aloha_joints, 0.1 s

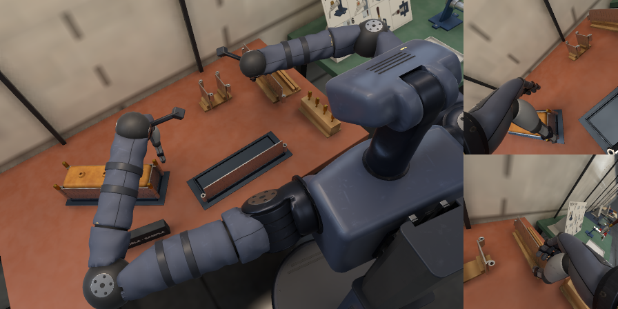R joints 97 2 -95 81 -127 102 -54, 614 26 152, 26 7 -96, 66 -74 13, 20, tips 15 29 124, 21 65 125, 4 64 125, -12 65 122, -27 68 110. L joints 46 93 -26 122 83 -74 32, 445 400 213, 0 0 -100, -100 0 0, 96, tips 15 12 123, 21 -106 124, 4 -106 125, -13 -107 122, -28 -104 102. Torso joints 681. Base. Camera -178 318 946, 55 -10 -83, -37 -92 -13
[0.802, 1.618, -0.454, 2.124, 1.452, -1.293, 0.555, 1.00, 0.015, 0.012, 0.123, 0.021, -0.106, 0.124, 0.004, -0.106, 0.125, -0.013, -0.107, 0.122, -0.028, -0.104, 0.102, 1.688, 0.040, -1.655, 1.406, -2.209, 1.786, -0.940, 0.21, 0.015, 0.029, 0.124, 0.021, 0.065, 0.125, 0.004, 0.064, 0.125, -0.012, 0.065, 0.122, -0.027, 0.068, 0.110, 0.681, 0.000, 0.000, 0.000]

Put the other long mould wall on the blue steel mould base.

[0.801, 1.620, -0.455, 2.123, 1.454, -1.291, 0.554, 1.00, 0.015, 0.012, 0.123, 0.021, -0.106, 0.124, 0.004, -0.106, 0.125, -0.013, -0.107, 0.122, -0.028, -0.104, 0.102, 1.681, -0.011, -1.670, 1.206, -2.203, 1.801, -0.944, 0.21, 0.015, 0.029, 0.124, 0.021, 0.065, 0.125, 0.004, 0.064, 0.125, -0.013, 0.065, 0.122, -0.027, 0.068, 0.110, 0.681, 0.000, 0.000, 0.000]
